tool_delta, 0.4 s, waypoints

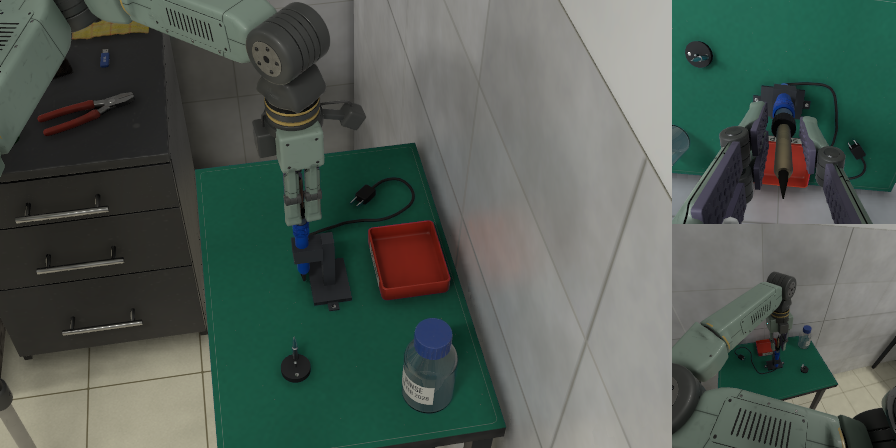R -61 843 799, 0 100 0, -26 0 96, 26. Camera 1020, -1 74 67, 100 2 0

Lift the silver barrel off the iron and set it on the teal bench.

R500500501500500605500
